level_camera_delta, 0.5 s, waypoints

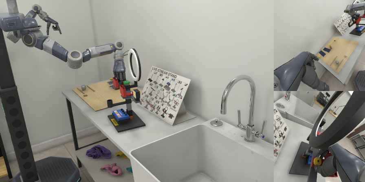R -132 587 1716, 0 100 0, 6 0 -100, 23, tips 13 27 124, 23 65 125, 6 65 125, -9 40 60, -21 39 54. L -709 333 2343, 1 98 -18, -100 0 -10, 62, tips 15 5 124, 15 -99 126, 6 -44 74, -10 -40 66, -21 -40 59. Base. Camera 828, -3 36 93, 100 8 0

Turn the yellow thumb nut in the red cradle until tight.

R500500499500477501510t501495500i500506500m500506500r500500503l500500501 L500500499500500500499t500499500i500501500m500500499r500500500l500500500 B500500500
